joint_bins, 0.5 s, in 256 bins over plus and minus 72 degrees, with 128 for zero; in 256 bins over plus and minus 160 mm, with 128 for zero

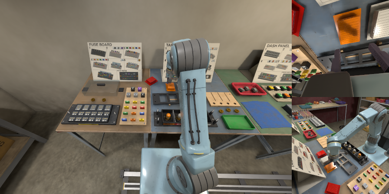R joints -18 34 -22 92 -3 67 -28, 597 28 82, 0 1 -100, 0 -100 -1, 65. Torso joints 431. Base. Camera 18 186 575, 66 1 -76, 2 -100 0

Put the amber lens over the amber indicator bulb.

130 135 130 123 131 125 128 229 128 128 128 128
